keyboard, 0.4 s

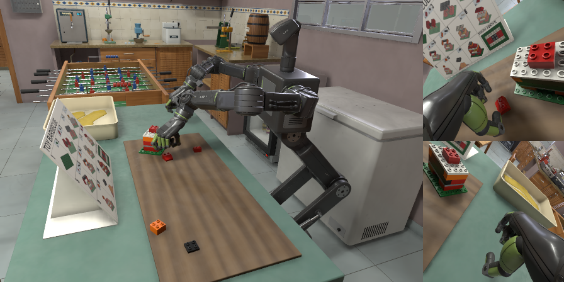R -149 494 1393, -1 100 1, -96 0 -29, 27, tips 16 18 106, 17 76 108, 6 43 74, -10 40 66, -21 39 60. L -158 531 1057, 1 100 1, 82 -1 57, 27, tips 16 -18 107, 16 -76 107, 7 -44 74, -10 -40 66, -22 -39 59. Base. Camera 581, 2 42 91, 100 -4 0

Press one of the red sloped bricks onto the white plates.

L> d2 f13 s3 q1 x1
